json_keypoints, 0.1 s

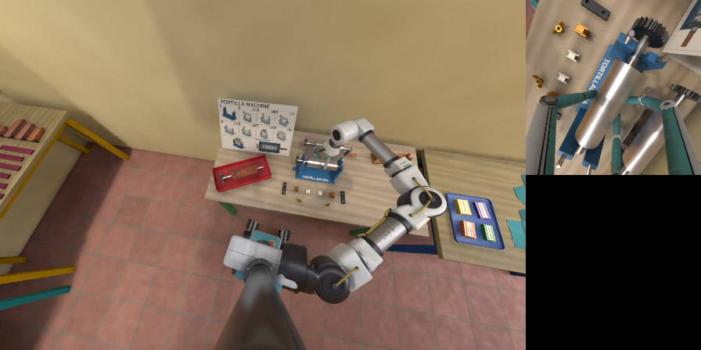R 581 -180 121, 0 3 -100, 99 11 0, 48, tips 0 -40 199, 18 19 197, -18 19 198. Base. Camera 83 7 1021, 34 11 -93, 28 -96 -1
{"arm": {"points": [581.0, -183.3, 240.7, 546.6, -183.4, 120.7, 614.6, -176.1, 120.7], "thumb": [0.0, -40.2, 199.4], "index": [17.8, 18.6, 197.2], "middle": [-17.8, 18.7, 197.5]}, "base": [0.0, 0.0, 0.000]}

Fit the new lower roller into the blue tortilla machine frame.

{"arm": {"points": [580.6, -182.8, 208.3, 553.4, -182.0, 88.4, 606.9, -176.3, 88.4], "thumb": [0.0, -16.6, 195.2], "index": [7.8, 4.2, 193.1], "middle": [-8.6, 2.9, 193.4]}, "base": [0.1, -0.2, 0.000]}
